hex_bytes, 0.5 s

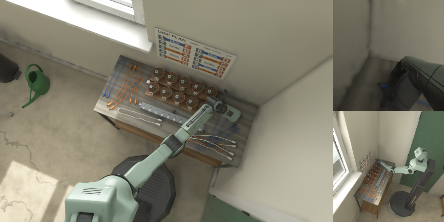R 424 1507 378, 23 93 30, 80 0 -61, 12, tips 22 34 129, 24 79 131, 8 52 90, -13 48 80. Base. Camera 1519, 0 97 24, 100 0 0

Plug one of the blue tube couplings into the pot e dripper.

7EE7FF8E5800800800E45800800800800800800800800800800800800800800800
